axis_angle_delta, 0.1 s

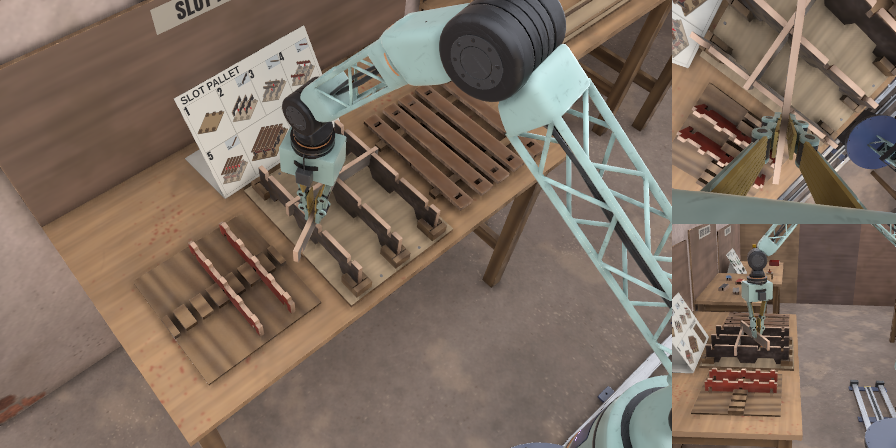R 864 133 978, 0 1 -100, -87 -50 -1, 11. Base. Camera 185 649 2171, 43 -37 -83, -64 -76 1

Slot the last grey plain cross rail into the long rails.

position: -0.3 -3.6 0.0; rotation: -0.04 0.03 -1.00 9.5; gripper: 0.0
base: 0.0 0.0 0.0
